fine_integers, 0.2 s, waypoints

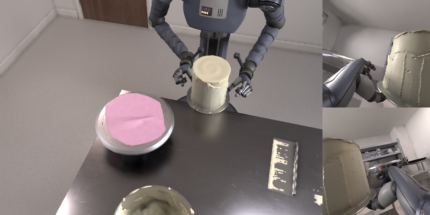R 352 -47 31, 80 53 -26, 57 -56 60, 51, tips 15 1 124, 15 92 125, 6 44 74, -10 40 66, -21 39 60. L 352 153 30, 80 -54 -27, -58 -56 -59, 51, tips 15 -2 124, 15 -92 125, 6 -43 74, -10 -40 66, -21 -39 60. Camera 1335 148 1034, -62 -21 -76, -29 96 -3
35182,-4664,3076,19920,14429,18752,5124,1513,143,12425,1461,9172,12515,605,4361,7388,-971,4030,6563,-2109,3873,6000,35221,15328,2964,-19979,14464,-18743,5060,1522,-179,12419,1514,-9152,12520,598,-4325,7412,-972,-4021,6624,-2074,-3884,5992

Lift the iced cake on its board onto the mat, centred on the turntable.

35193,-4562,3022,20546,14349,18741,4767,2434,484,12468,1456,9165,12518,604,4360,7378,-975,4033,6550,-2168,3897,5939,35292,15193,2970,-20542,14379,-18753,4727,2400,-547,12483,1519,-9155,12518,584,-4342,7415,-981,-4045,6610,-2039,-3887,6010
